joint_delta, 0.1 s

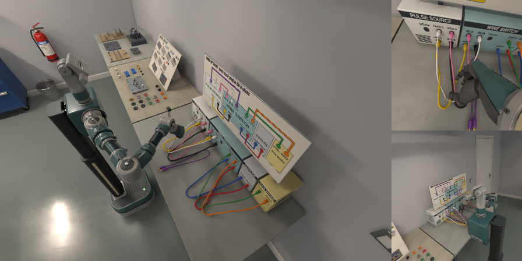R joints 84 79 -85 118 82 -63 68, 473 -239 1043, -17 46 -87, 91 -27 -32, 20, tips 15 22 124, 15 72 125, 7 43 74, -10 40 66, -21 39 59. Torso joints 750. Base. Camera 209 -992 1979, 32 57 -76, 88 -48 1

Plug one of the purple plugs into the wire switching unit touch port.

R489542509490596508298501t500500500i500500500m500500500r500500499l500500500 B500500500
